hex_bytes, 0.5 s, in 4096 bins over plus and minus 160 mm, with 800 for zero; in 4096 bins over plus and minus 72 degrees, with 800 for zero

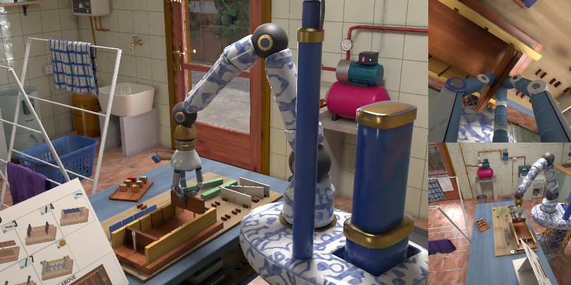R -100 667 1431, -2 100 -5, 62 5 78, 6, tips 0 -16 146, 6 6 143, -6 6 143. Base. Camera 785, -1 33 94, 100 2 0

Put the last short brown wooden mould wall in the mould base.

7F8805892800800800FFF800800800800800800800800800800800800
